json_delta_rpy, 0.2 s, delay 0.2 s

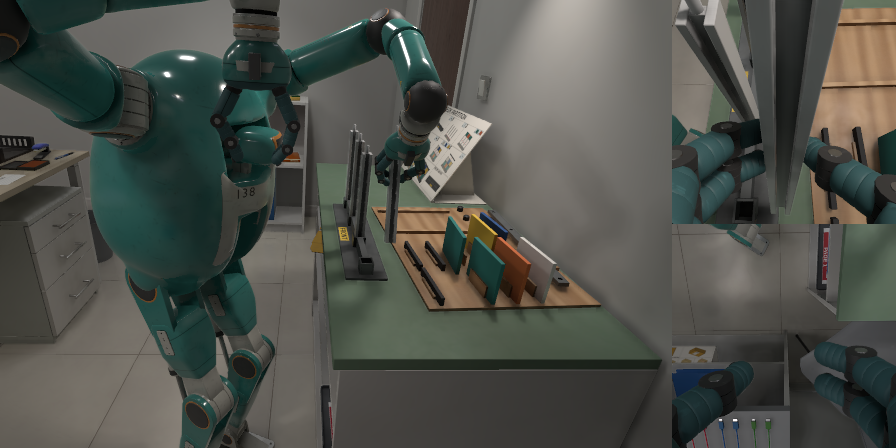R 296 -221 336, 0 -1 -100, 87 50 0, 39, tips 0 -29 146, 12 28 147, -12 28 147. L 407 157 220, -30 55 -78, 89 45 -3, 17, tips 0 17 145, 12 -16 147, -12 -16 146. Base. Camera 624 -710 482, -34 85 -40, 91 40 6

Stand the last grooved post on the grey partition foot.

{"left": {"position": {"x": -8.5, "y": -29.5, "z": -5.0}, "rotation": {"roll": 6.4, "pitch": 2.5, "yaw": 0.2}, "grip": 0.01}}
